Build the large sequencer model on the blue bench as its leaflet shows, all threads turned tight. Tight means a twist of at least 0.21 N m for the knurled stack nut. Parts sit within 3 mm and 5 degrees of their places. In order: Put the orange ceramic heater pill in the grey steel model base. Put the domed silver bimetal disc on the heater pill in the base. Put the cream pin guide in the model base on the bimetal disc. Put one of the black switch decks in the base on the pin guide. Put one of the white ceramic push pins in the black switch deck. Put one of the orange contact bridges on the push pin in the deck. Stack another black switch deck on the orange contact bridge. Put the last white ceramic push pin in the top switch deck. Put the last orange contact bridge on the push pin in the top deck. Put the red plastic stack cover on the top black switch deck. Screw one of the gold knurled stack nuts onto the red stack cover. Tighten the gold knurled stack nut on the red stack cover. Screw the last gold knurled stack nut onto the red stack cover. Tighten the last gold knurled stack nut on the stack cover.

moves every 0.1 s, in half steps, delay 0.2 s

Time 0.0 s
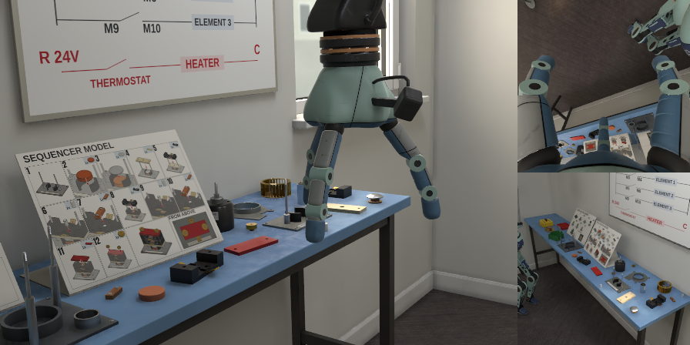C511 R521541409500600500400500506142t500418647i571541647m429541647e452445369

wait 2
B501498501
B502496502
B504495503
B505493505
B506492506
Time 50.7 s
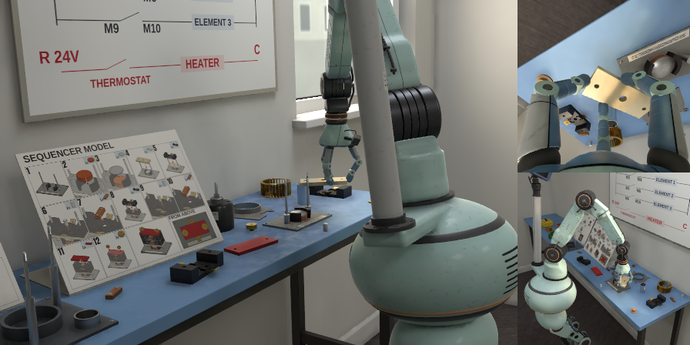C511 R546583665500600501400500495051t500471645i527518645m465516647e552453607

R457452481499442499500t500509498i493494498m510493496
R453454483500442500500t500509498i494495498m505494499
R459464486499454501500t500495505i506502506m491502508
R479482494499478501500t500494506i507503507m492504508
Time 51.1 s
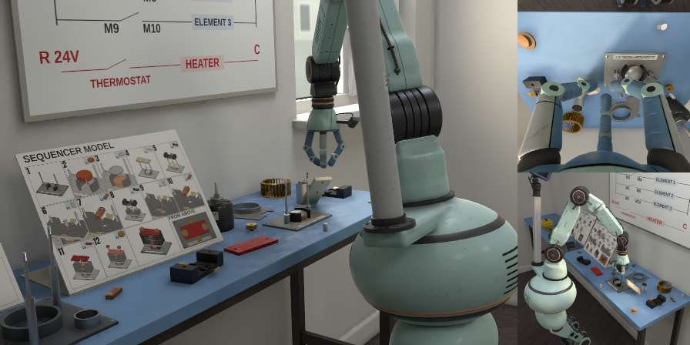C511 R536572661501600501412501452011t500485641i512508640m491507638e551449598

Rt500496504i505502505m495503505
Rt500503501i499499502m501499502
R500500500500500500500t500505500i496498500
Rt500505500i496498500m503498500
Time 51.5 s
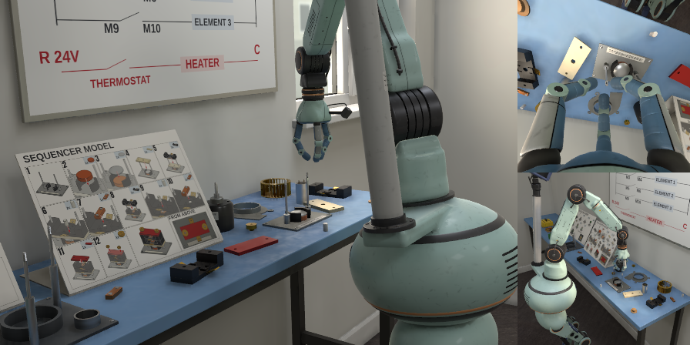C511 R532569660500600500421500439022t500481647i517510646m484509646e551448597

Rt500505500i495498500m505497500
Rt500505500i496498500
Rt500505500i496498500m504497500
Rt500505500i496497500m505497500
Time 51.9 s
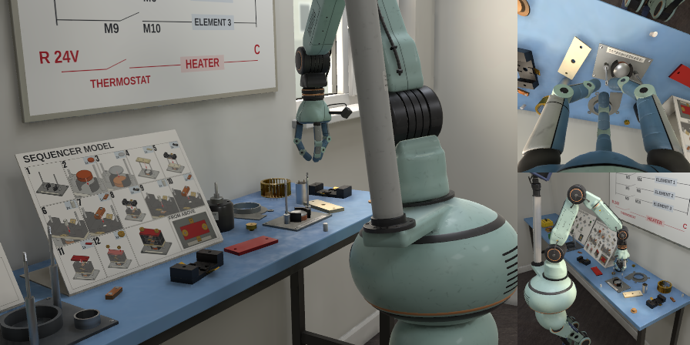C511 R532569659500600500421500439011t500488647i513507647m488507647e551448597

Rt500505500i496497500m505497500
Rt500501500i500500499m501500500
R507504510500514500500t500486499i512507500m487507499
R519508523500532500500t500474500i522513500m478512499
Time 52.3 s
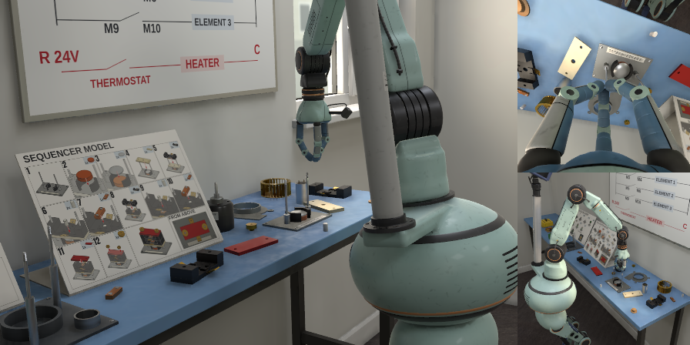C511 R532569659500600500421500439001t500493647i509505647m493505648e551448597

R525516532500546500500t500471500i527515500m472516500
R522526532500556500500t500477500i519511500
R522530529500560500500
R519530526500560500500
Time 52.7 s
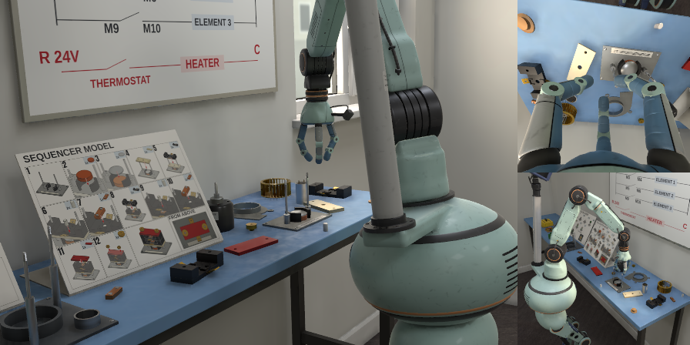C511 R536571665500600500407500462054t500465647i531518647m470517647e551451603

R518530522500562500500
R516532521500562500500
R513532518500560500500
R512534517501560499500
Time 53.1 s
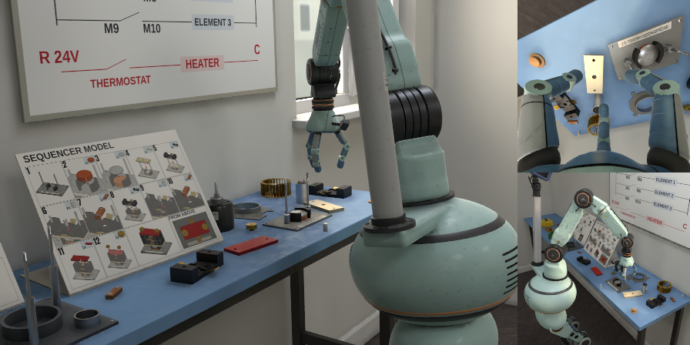C511 R540578670500600499400500508070t500457647i537521647m463522647e551455610

R510536515501562499500
R509538511501560501500
R507544510501562501500
R507548507500562500500
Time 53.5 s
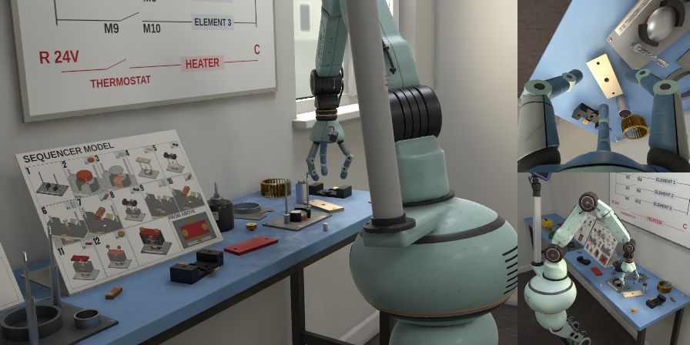C511 R543586674500600500414500551070t500457647i537521647m462522647e551459616

R504550507500554500500
R503550506501542501500
R501536501501526501500
hold
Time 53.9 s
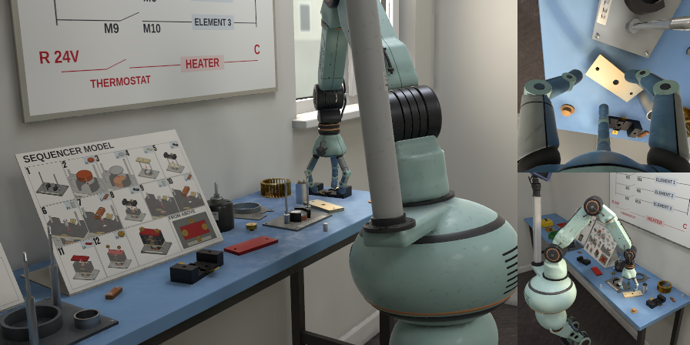C511 R544596675500600500443500582070t500457647i537521647m462522647e550465624

hold
R500500500
R500504500
R499508499
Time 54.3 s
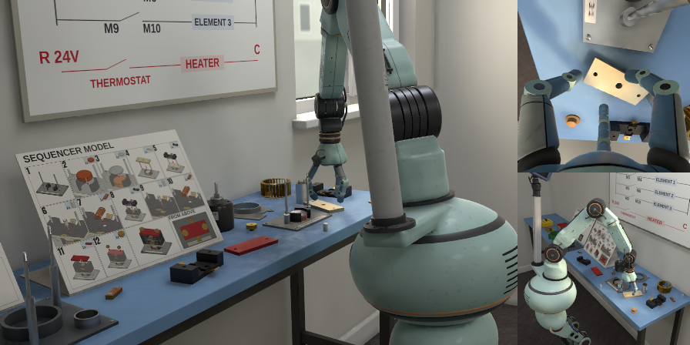C511 R544600675500600500450500587070t500457647i537521647m462522647e550466625

R498510496
R498510496500498500500
R500510497
R500512497
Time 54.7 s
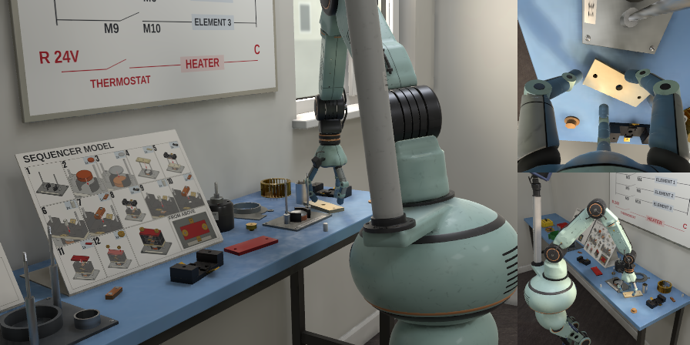C511 R544601675500600500450500586070t500457647i537521647m462522647e549467626

R499512499
R500512500
R500510500
R500510500
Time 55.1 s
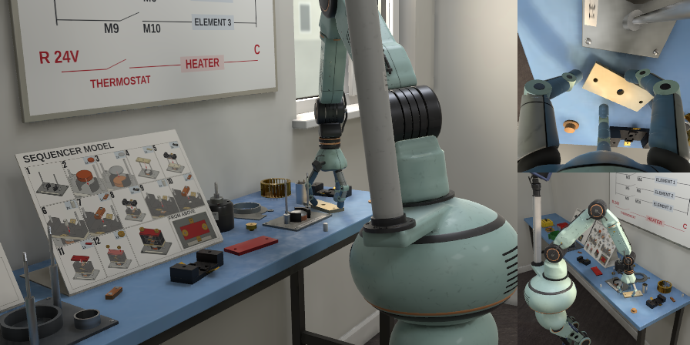C511 R544604674500600500449500586070t500457647i537521647m462522647e549468627

R500510500
R500512500
R500512500
R500512500
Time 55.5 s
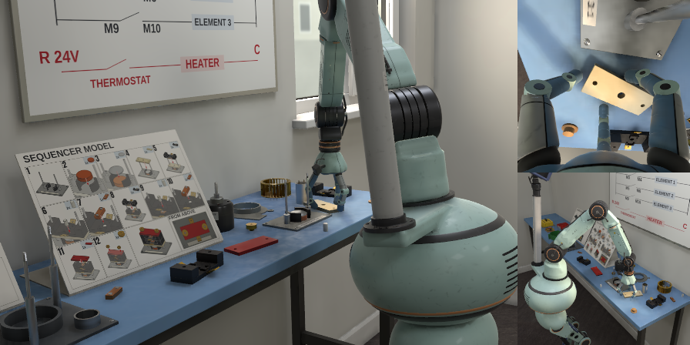C511 R544606674500600500449500586070t500457647i537521647m462522647e549470628

R500500500
hold
R500500500
hold
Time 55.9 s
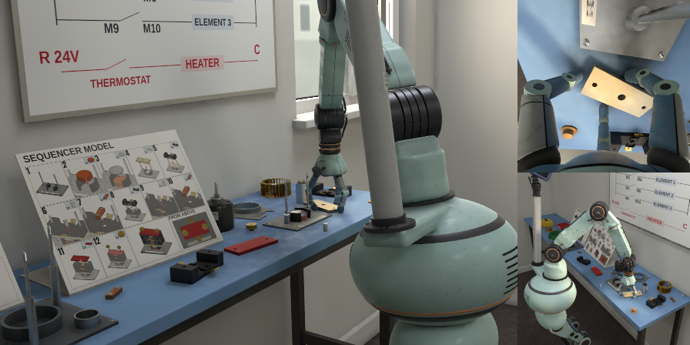C511 R544607674500600500449500586071t500457647i537522647m462522647e548470629

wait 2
R500504500t500505500i496498500m505497500
R500506500
Rt500505500i496497500
Rt500505500i496497500m505497500
Rt500505500i496497500
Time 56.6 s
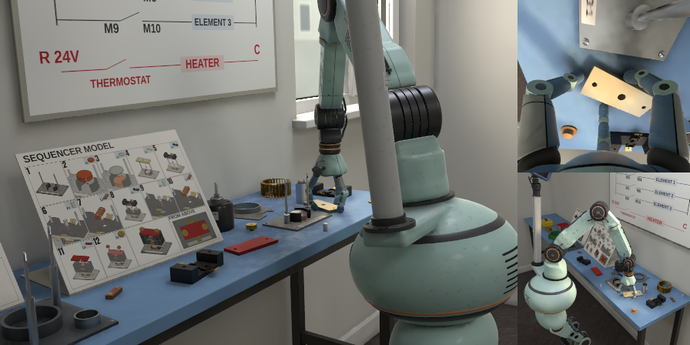C511 R544607674500600501449499586065t500460647i535520647m464521647e548470629

Rt500505500i495498500m505497500
Rt500505500i499500500m505497500
Rt500504499i496498499m504497499
Rt500509497i488493496m512493496
Rt500515495i481489493m519489493
Rt500516495i480488493m520489493
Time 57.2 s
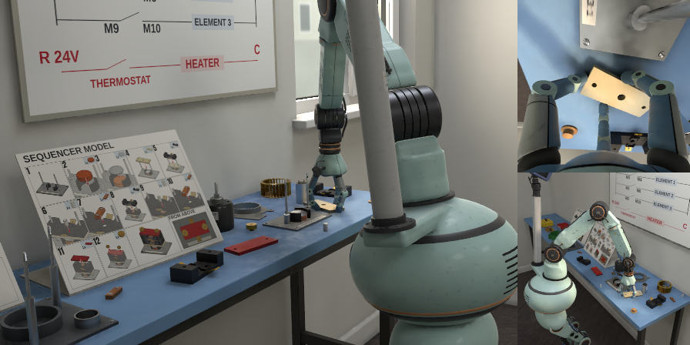C511 R544607674500600500449500586056t500465647i532518646m467519646e548470629

Ri480489493
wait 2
R500502500
R500498500
R500492500
R500486500
R500482500
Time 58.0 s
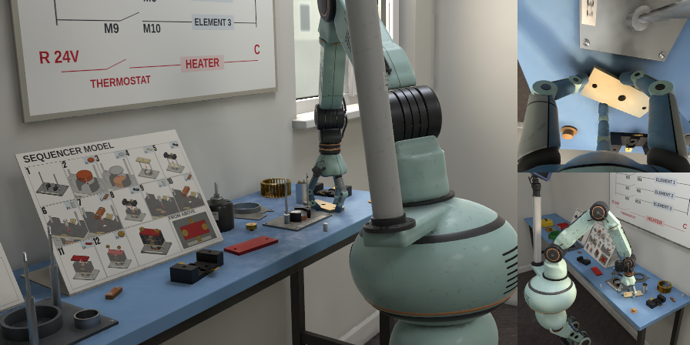C511 R544607674500600500449500586054t500467646i531517646m468518646e549470628

R500482500
R500488500
hold
hold
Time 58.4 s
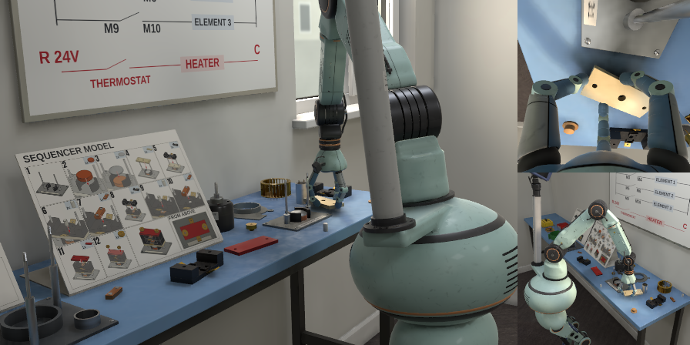C511 R544603674500600500449500586054t500467646i531517646m468518646e549468626

R500492500
R500480500500496500500
R500460500500482500500t500514496i480490493m520490494
R500444500500468500500
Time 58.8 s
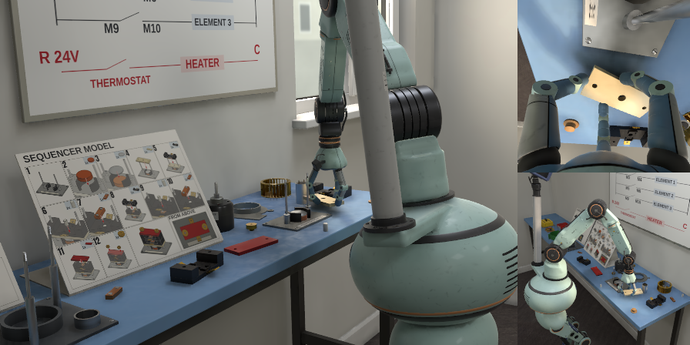C511 R544601674500600500448500585054t500467646i531517646m468518646e549466625

R501436499500454500500
R501436499500446500500
R500438500500444497500
R500444500500444497500m521490493
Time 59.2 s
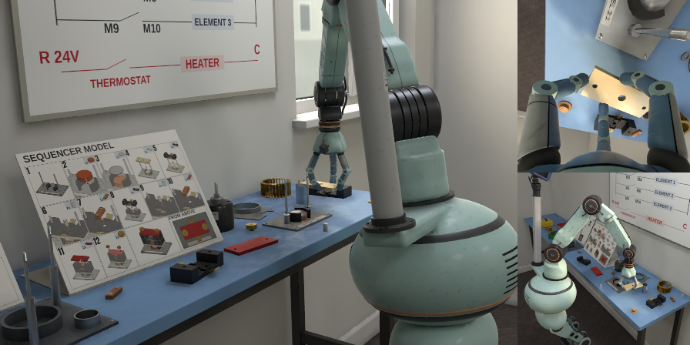C511 R544588674499600500424499564054t500467646i530518646m468518646e551459617

R499446499500442500500
R499448499500442500500
R494452495500444500500
R490454490500444500500
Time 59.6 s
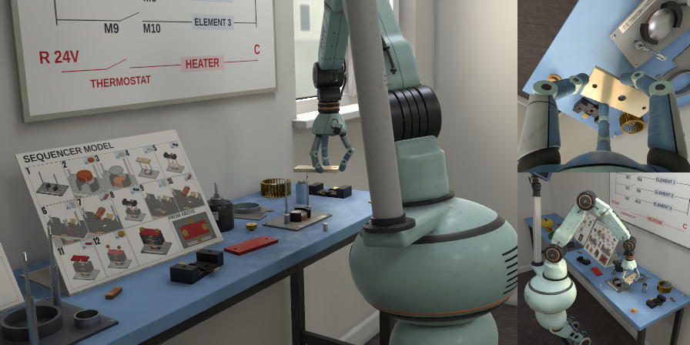C511 R544576674500600501404500527054t500467646i530518646m468519646e552454610

R483460484500444500500
R475468477499444499500
R468478470499444499500
R464486466500444500500
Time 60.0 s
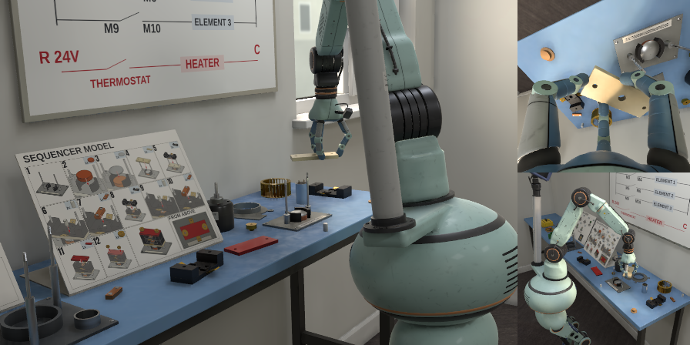C511 R539567670500600500402500479054t500467646i530518646m468519646e552451603

R462494462499444501500
R461502460499444501500
R458516460500444500500
R458528460500448500500t500513496m521491493
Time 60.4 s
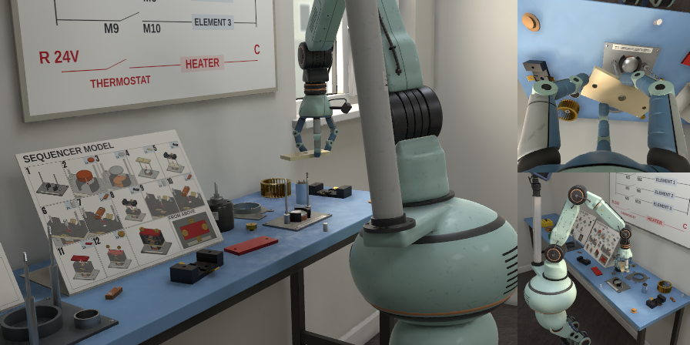C511 R532566662500600500417500445054t500467646i530518646m468519646e551448597

R471536473499462501500
R485536486499476501500
R496522496
R499506499500498500500
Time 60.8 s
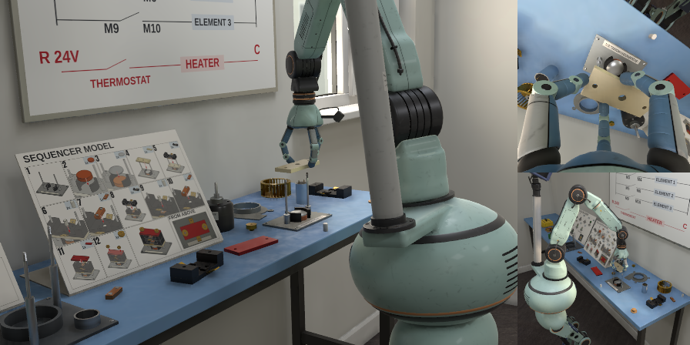C511 R526573656500600500437500422054t500467646i531518646m468519646e548449598

hold
hold
hold
R500502503500500503500
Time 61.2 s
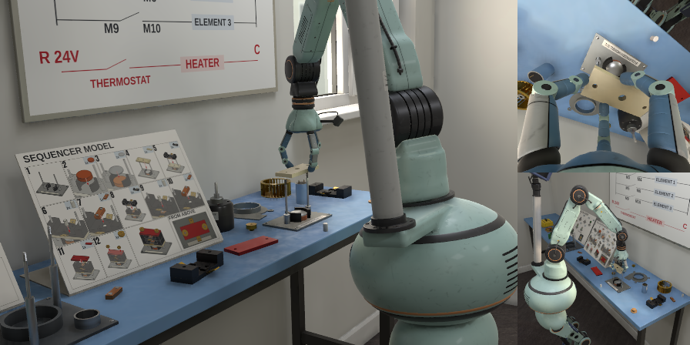C511 R525574656500600500438500422054t500467646i531518646m468519646e548450598

R499506504499502504500
R499508504499502504500
R497508503i479491493
R500510500499500501500
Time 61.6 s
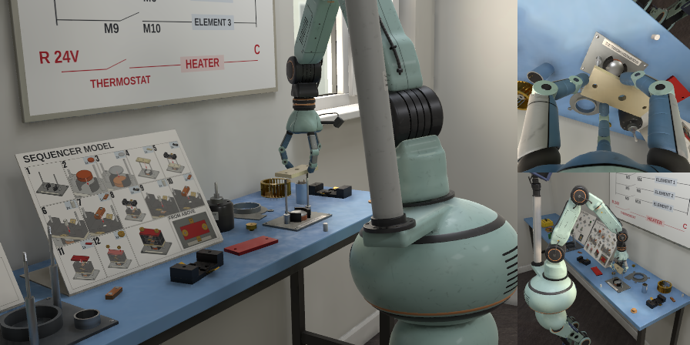C511 R525575657498600499437498422054t500467646i531518646m468519646e547450600

R500510500
R500510500
R500508500
hold
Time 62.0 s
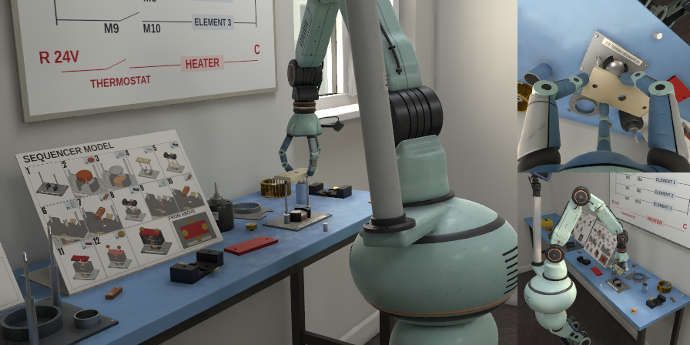C511 R525577657497600499437497422054t500467646i531518646m468519646e547451601

R500502500
hold
hold
R500514500
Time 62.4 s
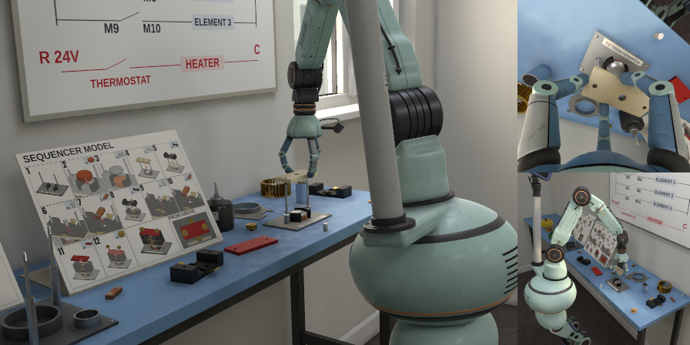C511 R525578657497600499437497422054t500467646i531518646m468519646e547451602

R499530499
R499540499
R500544500
R500544500
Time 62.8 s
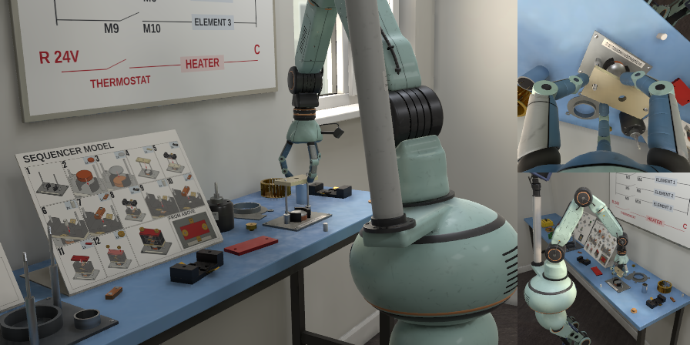C511 R525583657497600499437497422053t500468646i531517646m468518646e545453605

R499550499i481489493m519489494
R497556497
R500548497t500514496i491494498m517490494
R501536499t500510497i493496498m509495497
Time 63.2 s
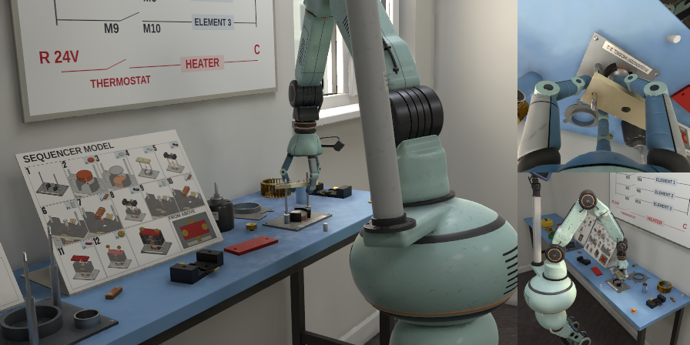C511 R525593657497600499437497422024t500477643i515508640m483510642e543458611

R500532497t500510498i494497499m506497499
R497520497t500510497i494497498m505498499
Rt500510497i495498499m504498499
Rt500511497i496498500
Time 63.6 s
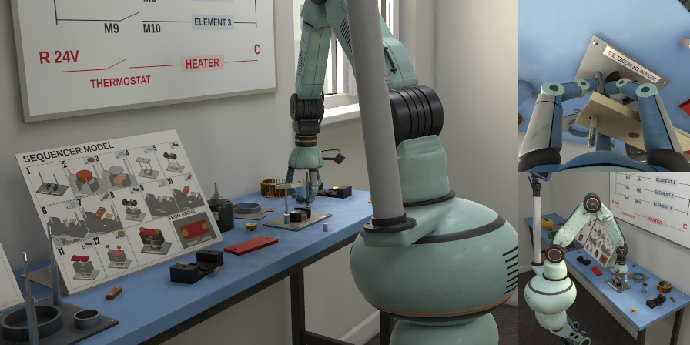C511 R526599657497600499437498422009t500481643i508504639m492505639e541461615

R499500499500500500500m503498500
Ri497499499
Rt500512496i495498498m505498499
Rt500512496i495498498m506498498
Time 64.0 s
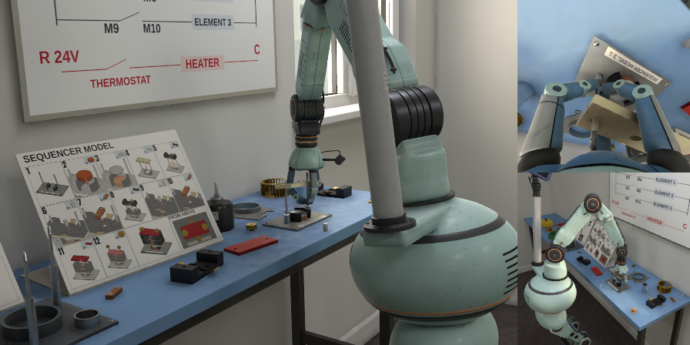C511 R526599658497600500437498422005t500483644i506503640m493503640e541461616

hold
hold
R499500499500500500500t500511495
Ri495499497m504499497
Rt500512495i493498497m506498497
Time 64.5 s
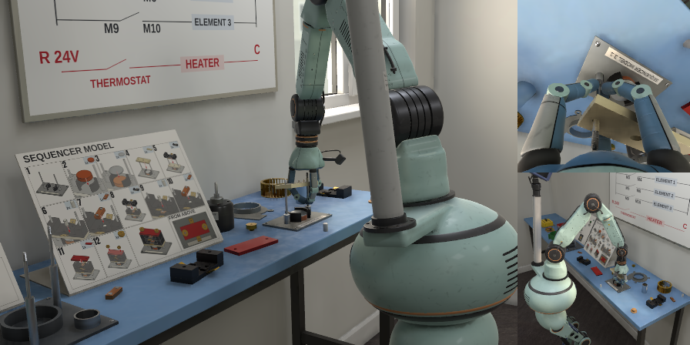C511 R526599658497600500437498422003t500484645i506501640m494502640e541461615

Rt500512495i495498497m504497497
Rt500509496i497498498m503498498
Rt500503498i501500499m499499499
Rt500499500i504501500m496501500
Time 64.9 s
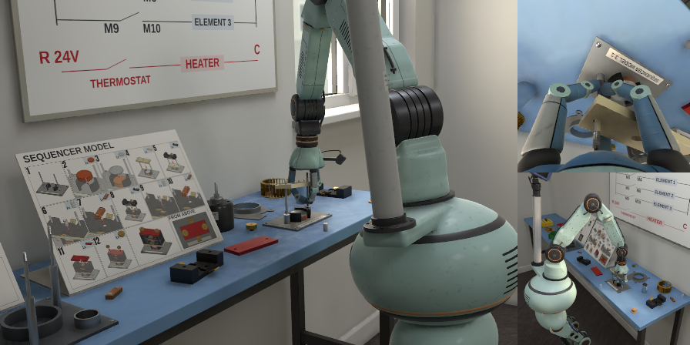C511 R526599658497600500437498422001t500486645i504501640m494502640e541461616

Rt500497500i507502501m494502501
Rt500496500i508503501m493503501
Rt500482501i520511505m481511505
Rt500473500i524515506m476515505
